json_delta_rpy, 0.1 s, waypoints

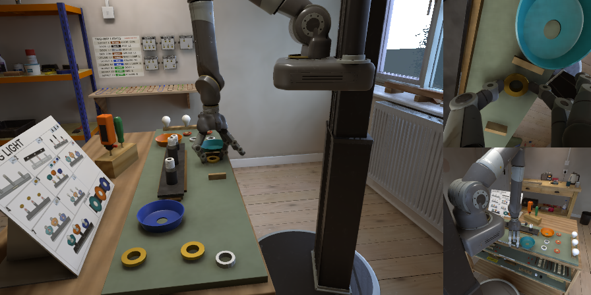R 391 70 41, 0 0 -100, -78 -62 0, 47, tips 0 -38 176, 30 115 164, 0 32 178, -30 113 166. Base. Camera 123 1091 476, 21 -91 -35, -98 -21 -3

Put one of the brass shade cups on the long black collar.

{"arm": {"position": {"x": -1.0, "y": 0.0, "z": -0.1}, "rotation": {"roll": 0.0, "pitch": 0.3, "yaw": 0.5}, "grip": 0.21, "thumb": {"thumb_x": 0.0, "thumb_y": 13.8, "thumb_z": -3.0}, "index": {"index_x": 0.0, "index_y": -8.0, "index_z": 5.0}, "middle": {"middle_x": 0.0, "middle_y": -21.7, "middle_z": -5.9}, "ring": {"ring_x": 0.0, "ring_y": -3.9, "ring_z": 2.1}}, "base": {"forward": 0.9, "left": 0.0, "turn_left": 0.0}}
